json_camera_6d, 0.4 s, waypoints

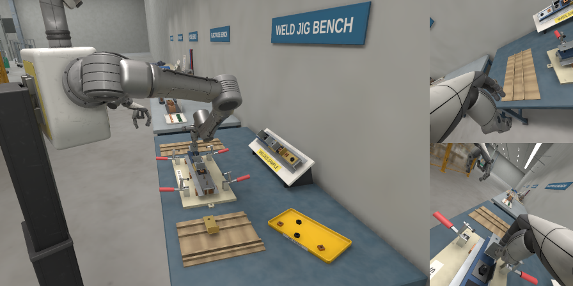R -107 6 1436, -3 84 55, -26 -54 80, 0, tips 18 46 133, 18 57 135, 7 48 68, -12 47 60. L -425 -106 1601, 3 93 36, -72 27 -64, 50, tips 13 -18 134, 26 -83 136, 7 -84 136, -11 -44 71. Base. Camera 649, -3 -93 -36
{"right": {"position": [-0.107, 0.006, 1.436], "rotation": [-0.966, 0.112, -0.232, -0.255, -0.539, 0.803], "gripper": 0.000, "thumb": [0.018, 0.046, 0.133], "index": [0.018, 0.057, 0.135], "middle": [0.007, 0.048, 0.068], "ring": [-0.012, 0.047, 0.060]}, "left": {"position": [-0.425, -0.106, 1.601], "rotation": [0.695, 0.237, -0.679, -0.719, 0.268, -0.642], "gripper": 0.050, "thumb": [0.013, -0.018, 0.134], "index": [0.026, -0.083, 0.136], "middle": [0.007, -0.084, 0.136], "ring": [-0.011, -0.044, 0.071]}, "base": [0.000, 0.000, 0.000]}

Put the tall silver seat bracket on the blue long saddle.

{"right": {"position": [-0.106, 0.016, 1.438], "rotation": [-0.964, 0.107, -0.242, -0.261, -0.539, 0.801], "gripper": 0.000, "thumb": [0.022, 0.083, 0.112], "index": [0.027, 0.017, 0.108], "middle": [0.007, 0.048, 0.068], "ring": [-0.012, 0.047, 0.060]}, "left": {"position": [-0.425, -0.106, 1.601], "rotation": [0.699, 0.237, -0.675, -0.715, 0.275, -0.643], "gripper": 0.050, "thumb": [0.013, -0.018, 0.134], "index": [0.026, -0.083, 0.136], "middle": [0.007, -0.084, 0.136], "ring": [-0.010, -0.043, 0.071]}, "base": [0.000, 0.000, 0.000]}
